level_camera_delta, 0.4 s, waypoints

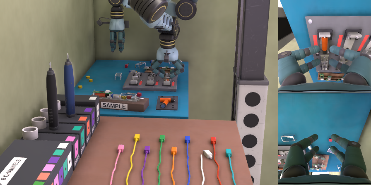R -98 429 2047, 0 100 1, 9 -1 100, 31, tips 18 -24 131, 19 24 131, -19 24 131, -19 -23 131. L 111 494 1771, 2 99 14, -99 0 11, 20, tips 19 18 109, 19 -18 109, -19 -18 109, -19 18 109. Base. Camera 526, 0 30 95, 100 0 0

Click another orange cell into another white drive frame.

R500500500500500500499i500500500m500500499r500500500 L490468369499510500501t500500500i500500500m500500500r500500500 B500500500
